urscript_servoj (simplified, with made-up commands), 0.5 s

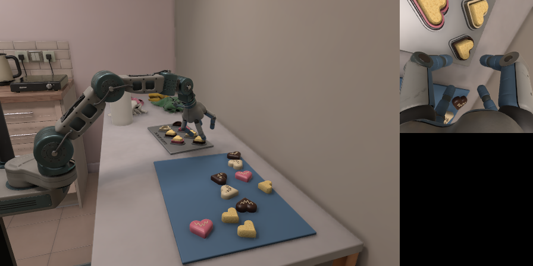R joints 43 -54 38 63 -16 49 38, 755 75 101, 42 28 -86, 90 -26 36, 79, tips 0 -50 157, 49 0 157, 0 49 157, -49 0 157. Torso joints 578. Base. Camera 394 -1010 517, 29 89 -35, 95 -30 1
servoj([0.7428, -0.9427, 0.6713, 1.1047, -0.2860, 0.8484, 0.6703])
rq_move(129)
set_thumb([0.000, -0.050, 0.157])
set_index([0.049, 0.000, 0.157])
set_middle([0.000, 0.049, 0.157])
set_ring([-0.049, 0.000, 0.157])
set_torso([0.578])
set_base([0.000, 0.000, 0.0000])

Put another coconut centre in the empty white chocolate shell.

servoj([0.9167, -0.9151, 0.5849, 1.2432, -0.2282, 0.7982, 0.6754])
